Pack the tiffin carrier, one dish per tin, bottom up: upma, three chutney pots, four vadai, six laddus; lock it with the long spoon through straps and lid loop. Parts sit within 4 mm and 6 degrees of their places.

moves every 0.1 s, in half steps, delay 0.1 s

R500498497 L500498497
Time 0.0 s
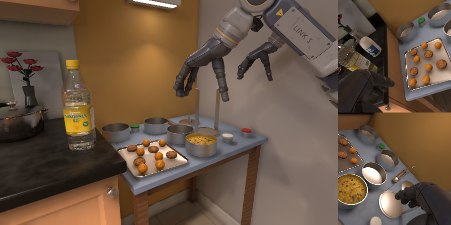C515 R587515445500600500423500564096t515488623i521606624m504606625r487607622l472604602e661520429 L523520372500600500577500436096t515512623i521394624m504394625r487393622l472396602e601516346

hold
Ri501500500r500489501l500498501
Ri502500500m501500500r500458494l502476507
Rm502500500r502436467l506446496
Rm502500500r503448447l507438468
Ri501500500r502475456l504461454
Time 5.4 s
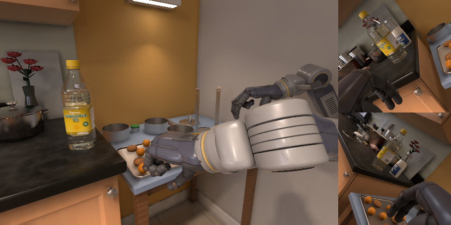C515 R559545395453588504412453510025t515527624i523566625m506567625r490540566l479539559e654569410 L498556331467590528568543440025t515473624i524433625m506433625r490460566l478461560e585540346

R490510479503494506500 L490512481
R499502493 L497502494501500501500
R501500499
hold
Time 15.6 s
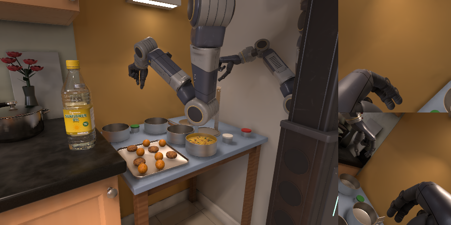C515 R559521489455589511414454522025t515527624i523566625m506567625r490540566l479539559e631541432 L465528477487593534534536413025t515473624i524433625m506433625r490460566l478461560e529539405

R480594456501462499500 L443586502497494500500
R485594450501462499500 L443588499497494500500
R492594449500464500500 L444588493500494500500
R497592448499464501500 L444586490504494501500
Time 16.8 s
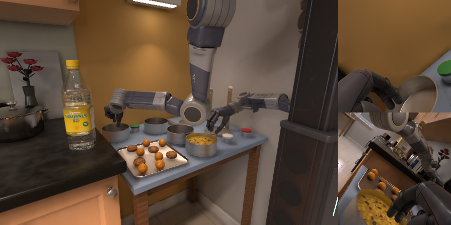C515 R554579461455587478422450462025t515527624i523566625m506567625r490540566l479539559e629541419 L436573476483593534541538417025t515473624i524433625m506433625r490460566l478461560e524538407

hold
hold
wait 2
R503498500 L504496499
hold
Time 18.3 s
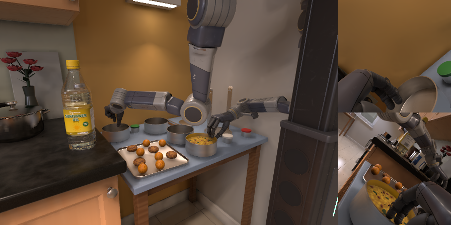C515 R555586462455587478422450462017t515531624i523562625m506562625r490540566l479539559e629541420 L437573475483593534541538417025t515473624i524433625m506433625r490460566l478461560e524539406

Rt500503500i500496500m500496500
Rt500503500i500496500m500496500
Rt500503500i500496500m500501500
Rt500503500i500501500
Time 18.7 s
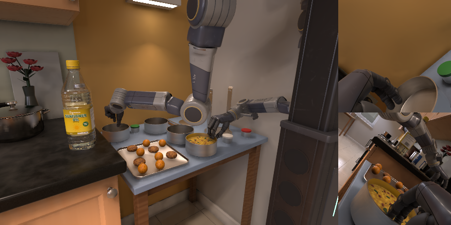C515 R555587462455587478422450462009t515534624i524558625m506559625r490540566l479539559e629541420 L436573475483593534541538417025t515473624i524433625m506433625r490460566l478461560e524539406

Rt500503501i500501500
Rt499503500
Rt499504500
Rt500505500
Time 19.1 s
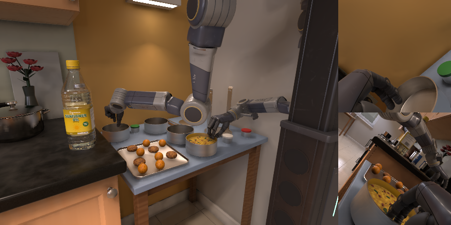C515 R555587462455587478422450462006t515538624i524558626m506560625r490540566l479539559e629541420 L437573476483593534541538417025t515473624i524433625m506433625r490460566l478461560e524539406

L501498499
Rt501509496i499494498m500495498
Rt504529485i497484494m499485493r500501498l500500498
Rt507544469i495475487m499477487r500500497
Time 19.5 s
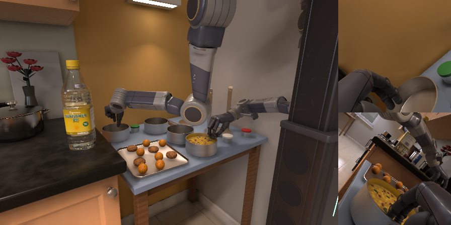C515 R555587462455587478422450462001t515542624i524558625m506559625r490540566l479539559e629541420 L437573476483593534541538417025t515473624i524433625m506433625r490460566l478461560e524539406

R501496499t509545465i495473485m499476485l501500497
R501484499t509545466m499476485r500500497
R501468499t509543467i494473485r500500497l501501497
R499446499
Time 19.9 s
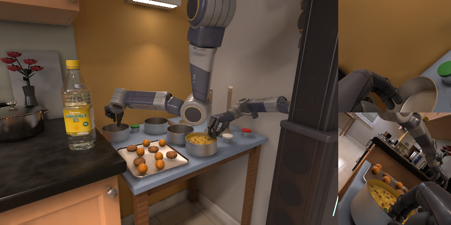C515 R555585462456587478422450461000t515545622i523557625m506558624r490540562l479539556e629541420 L436573476483593534541538417025t515473624i524433625m506433625r490460566l478461560e524539406

R496428499r500500497l500500498
R489414503500504503500t508542468m498474483l500500498
R481410507500510503500
R473418507500520503500t509542469r500501498l500501498
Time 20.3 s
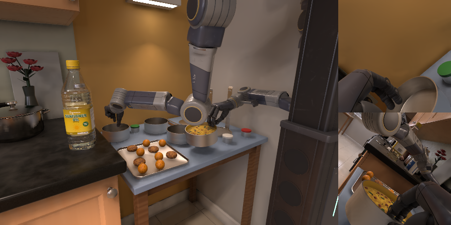C515 R553569463455587480421451463000t515546622i524556625m506559625r490540559l479540553e629541419 L436572476483593534541538417025t515473624i524433625m506433625r490460566l478461560e524539406

R464430509500532503500
R455442510500536503500
R449450513499538504500m498473482r500501499l500501499
R446454516499538504500
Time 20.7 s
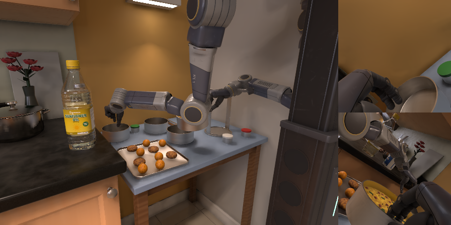C515 R543555466452587491415451482000t515546622i524556625m506559625r490541558l479541552e629541416 L436573475483593534541538417025t515473624i524433625m506433625r490460566l478461560e524539406

R447452520500538503500
R456444520503538503500t509541469r499501499
R467434521501538504500
R477428519501538504500
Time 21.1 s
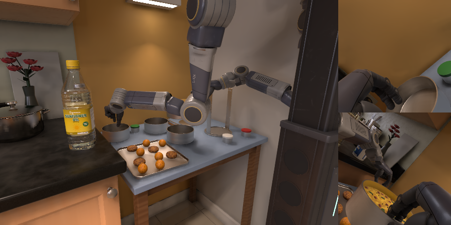C515 R532544471451587505413451506000t515546622i524556625m507559625r490542557l478541551e630541417 L436573476483593534541538417025t515473624i524433625m506433625r490460566l478461560e524539406

R485426520501538504500
R493424518501536504500
R497424517501536504500
R501424516501538504500e489494566
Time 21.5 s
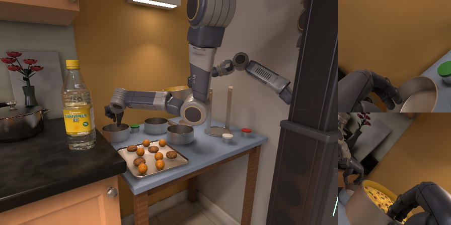C515 R529529476453586519419450529000t515546622i524556625m507559625r490542556l478541551e630541425 L436573476483593534541538417025t515473624i524433625m506433625r490460566l478461560e524539406

R504422516503538503500
R512424519503538503500
R515424519501538504500
R525428520501538504500t509541470i493472484m498472481r500501499
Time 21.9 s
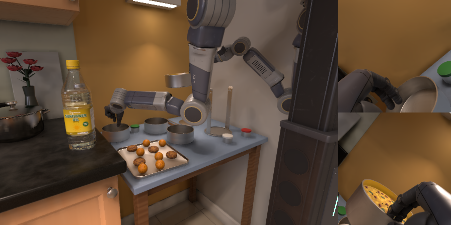C515 R531513480460586533430448550000t515546622i524556625m507559625r490542556l478541551e625539441 L436573476483593534541538417025t515473624i524433625m506433625r490460566l478461560e524539406

R535436522501538504500
R549456522500538503500
R562474524501536501500
R568500521501536501500
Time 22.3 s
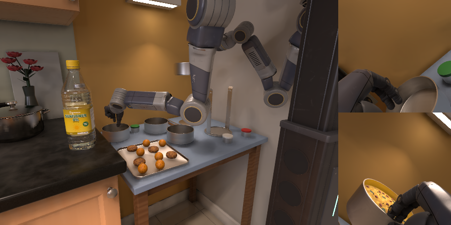C515 R539501486469585543448448568000t514546622i524556625m506558625r490543556l478541551e616534452 L436573476483593534541538417025t515473624i524433625m506433625r490460566l478461560e524539406

R566520517501538501500
R565532513503538500500
R562538510504536501500
R559542510504536501500t510540471m498472480
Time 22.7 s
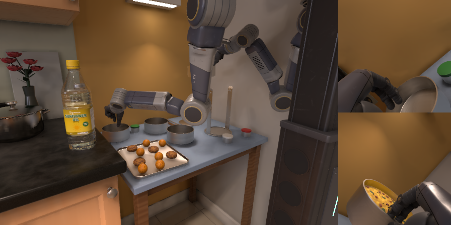C515 R554507490482585550470447579000t514546622i524556625m506558625r490543556l478541551e619537446 L436573476483593534541538417025t515473624i524433625m506433625r490460566l478461560e524539406

R559542510503538500500
R559540510501538501500
R556538510501534501500
R544528508503526500500
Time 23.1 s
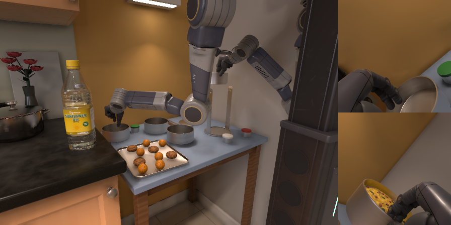C515 R567516493496585553493447584000t515546622i524556625m507558625r490543556l478541551e626541432 L436573476483593534541538417025t515473624i524433625m506433625r490460566l478461560e524539406

R530518505503518500500
R517508500503510500500
hold
hold
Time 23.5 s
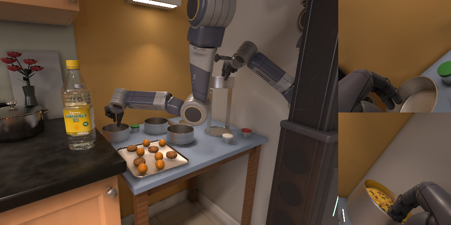C515 R573520494502584554503446584000t515546622i524556625m507558625r490543556l478541551e629541426 L436573476483593534541538417025t515473624i524433625m506433625r490460566l478461560e524539406

R500496497503500500500
hold
R501496499504500501500t509540472m497472479
R506496500508500500500
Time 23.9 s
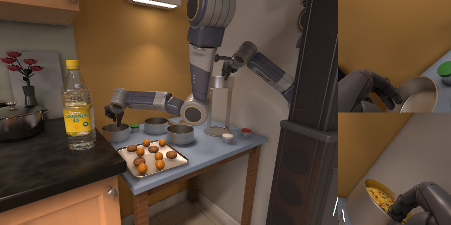C515 R572520494502584554503446584000t515546622i524556625m507558625r490543556l478541551e629541426 L436573476483593534541538417025t515473624i524433625m506433625r490460566l478461560e524539406

R510500499511500497500
R509516497510500499500
R504532496
R503546497
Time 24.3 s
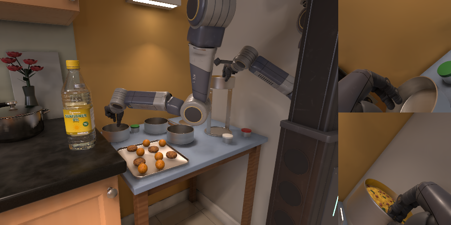C515 R574523494503581558502442581000t515546622i524556625m507558625r490543556l478541551e632541419 L436573476483593534541538417025t515473624i524433625m506433625r490460566l478461560e524539406

R501558499501500499500
R501574499
R501586499500500500500e511486445
R500592497499500499500t509539473e508488453
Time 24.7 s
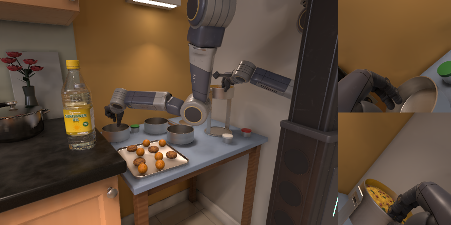C515 R574538494504581558502442581000t515546622i524556625m507558625r490543556l478541551e636540407 L436573476483593534541538417025t515473624i524433625m506433625r490460566l478461560e524539406

R500594497
R503594497500500500500
R503592497500500500500
R501592499499500499500
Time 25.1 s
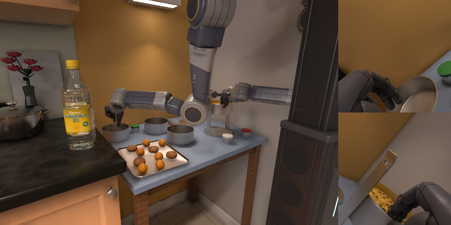C515 R574559494504583556501444583000t515545622i524556625m507558625r490543556l478541551e637537400 L436573476483593534541538417025t515473624i524433625m506433625r490460566l478461560e524539406

R501590499
R501576499
R500560497500500500500
R501538499
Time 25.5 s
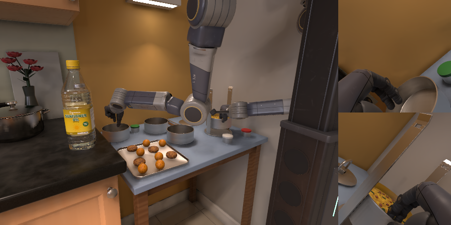C515 R574578494505583555501445583000t515545622i524556625m507558625r490543556l478541551e637538401 L436573476483593534541538417025t515473624i524433625m506433625r490460566l478461560e524539406

R503520497m497471478
R500508500
R500506503504500501500
R501508501503500500500
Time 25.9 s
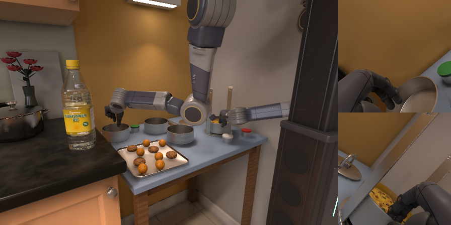C515 R573584494505584555501445584000t515545622i524556625m507558625r490543556l478541551e636538403 L436572476483593534541538417025t515473624i524433625m506433625r490460566l478461560e524539406

R503508494
R503504494
R503502497
hold
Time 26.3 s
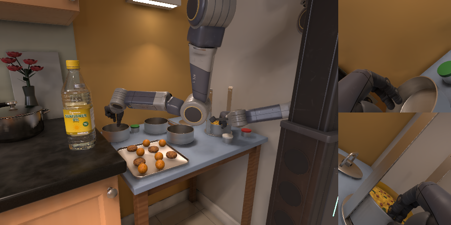C515 R574586494505583555501445584000t515545622i524556625m507558625r490543556l478541551e636539403 L436573476483593534541538417025t515473624i524433625m506433625r490460566l478461560e524539406

hold
R501498499t507531482i495478489m498477485
Rt502511495i498492497m499491496
Rt500499500i500501500m500501500
Rt500498500i500502500m500502500
Rt500498500i500503500m500503500
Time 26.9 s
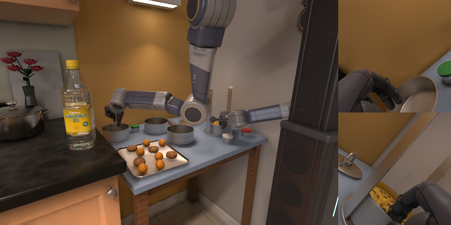C515 R574586494505583555501445583000t515543623i524557625m506559625r490543556l478541551e636539403 L436573476483593534541538417025t515473624i524433625m506433625r490460566l478461560e524539406

R501496499t500497500i500503500m500504500
R501476499t500487501i500509500m500509500r500498504l500499502
R500452497500496500500t500484501i500508500m500507500r500499504l501498505
R497432491494486500500t500489501i500505500m500503500r500498507l500499504
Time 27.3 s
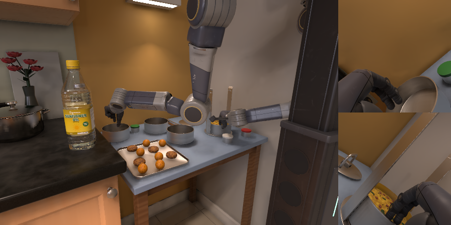C515 R573583494505583556501444583010t515538623i524562625m507564625r490542556l478541551e637538403 L436573476483593534541538417025t515473624i524433625m506433625r490460566l478461560e524539406

R492418486492474497500m500499500
R488408481492468497500r500500504l500500502
R486402480492464497500r500500502
R483402480492464497500r500500502
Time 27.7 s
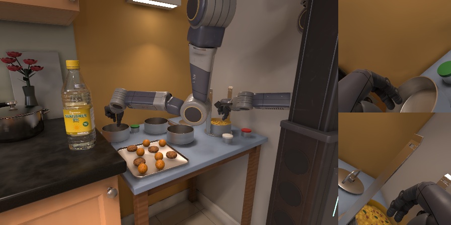C515 R571566492497586551486449585025t515527624i524567625m506567625r490540563l478540556e639535395 L436572475483593534541538417025t515473624i524433625m506433625r490460566l478461560e524539406

R476404481493464496500r500500502l501500502
R465410481493464496500r500500502
R451418481494464497500
R434432483494464497500l500500501
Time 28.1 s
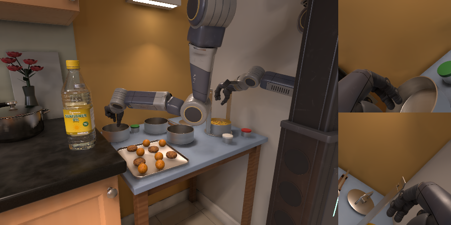C515 R565546487487589543462455581025t515527624i524567625m506567625r490541566l479540558e641536397 L437572475483593534541538417025t515473624i524433625m506433625r490460566l478461560e524539406

R420448486493464496500l500499501
R411472491494464497500
R408496494496464499500
R421526496496466499500
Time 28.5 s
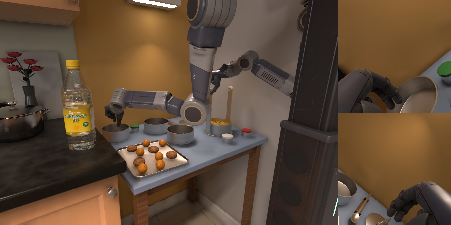C515 R548534485478591535440459569025t515527624i524567625m506567625r490541566l478539559e632541417 L436573476483593534541538417025t515473624i524433625m506433625r490460566l478461560e524539406

R439552495494466500500
R465578495496466501500
R484594498497466503500
R500604497496464501500
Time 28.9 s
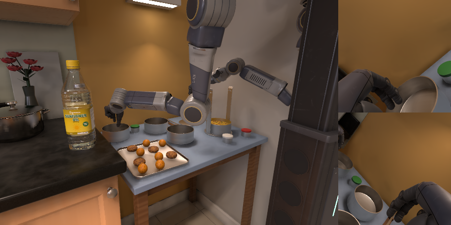C515 R533545483472593525423462552025t515527624i524567625m506567625r490540566l478539559e629542423 L436573476483593534541538417025t515473624i524433625m506433625r490460566l478461560e524539406

R507606499496464501500
R510602499497466503500
R510594499499468504500
R507574499499474504500
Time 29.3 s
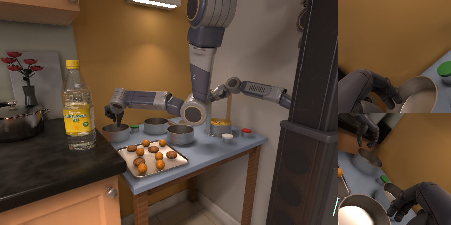C515 R533567483466593514412463531025t515527624i524567625m506567625r490540566l478539559e630541418 L436573475483593534541538417025t515473624i524433625m506433625r490460566l478461560e524539406

R504548499499482501500
R503524497500490500500
hold
hold
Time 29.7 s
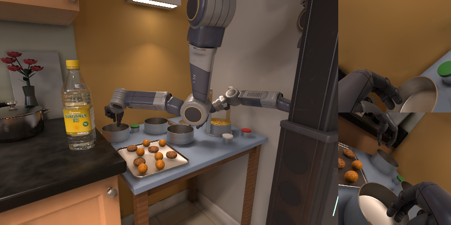C515 R534579483463592508409462519025t515527624i524567625m506567625r490540566l478539559e629541420 L436573476483593534541538417025t515473624i524433625m506433625r490460566l478461560e524539406

hold
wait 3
R503500497
hold
hold
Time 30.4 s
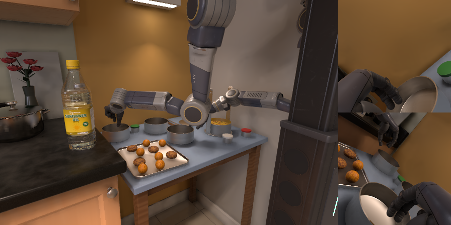C515 R534579482463592508409462519025t515527624i524567625m506567625r490540566l478539559e629541420 L436573476483593534541538417025t515473624i524433625m506433625r490460566l478461560e524539406

hold
R500518497500498500500t500504500i500495500m500495500
R500536497499498499500
R501534499t500504500i500495500m500495500
R501524499t500503500i500495500m500495500
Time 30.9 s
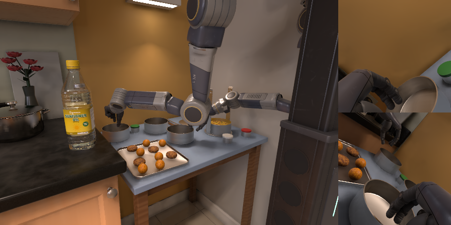C515 R534583482463593507409462518018t515530624i524563625m506563625r490540566l478539559e629542421 L436573475483593534541538417025t515473624i524433625m506433625r490460566l478461560e524539406

R501512499t500503500i500495500m500495500
R501504499t500503500i500495500m500495500
Rt500504500i500494500m500495500
Ri500494500m500495500
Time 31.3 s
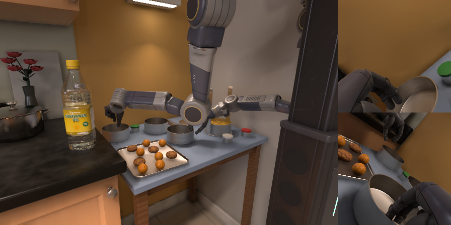C515 R534587482463593507409463518009t515533624i524558626m506558625r490540566l478539559e629542421 L436573476483593534541538417025t515473624i524433625m506433625r490460566l478461560e524539406

Rt500504501i500494500m500494500
Rt500504500
Rt501510496i498494497m499495497r500500499
Rt504530485i495484492m498486491r500500497l501501498
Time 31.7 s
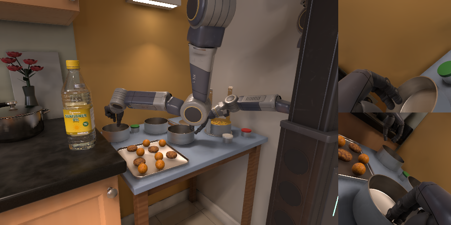C515 R534587482463593507409463518002t515536625i525553626m507553626r490540566l478539559e629542421 L436573475483593534541538417025t515473624i524433625m506433625r490460566l478461560e524539406

Rt507546470i493476486m497478484
R501496499t509548465i493474484m497476482r500500497l501501497
R501484499t509548466i493472484m495475482r500500497
R501470499501502501500m496474482l500500498
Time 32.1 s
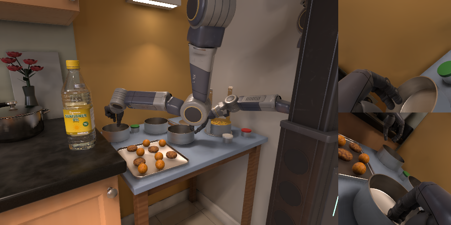C515 R534587482463593507409463518000t515540623i523552625m507552625r490541564l479540557e629542421 L436573476483593534541538417025t515473624i524433625m506433625r490460566l478461560e524539406

R501454501501510501500t509546467r500500497l500500498
R500442506500520500500l500500498
R500432508500528500500
R498422513501534501500r500501497l500501498
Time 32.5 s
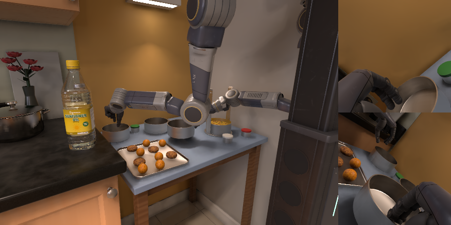C515 R534578483464593510411463525000t515540623i523551626m507552625r490540560l479540555e630541419 L436573476483593534541538417025t515473624i524433625m506433625r490460566l478461560e524539406

R497418514501536501500
R498418516501536501500
R497418517501536501500r500501498l500501498
R497418517500538503500
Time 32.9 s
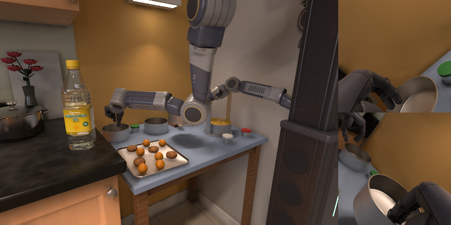C515 R533561487468593520420462547000t515540623i523551626m507552625r490541558l478541553e630541419 L436573475483593534541538417025t515473624i524433625m506433625r490460566l478461560e524539406

R498418518500538503500
R501420518500538500500
R505418517500536500500
R510418516501536501500
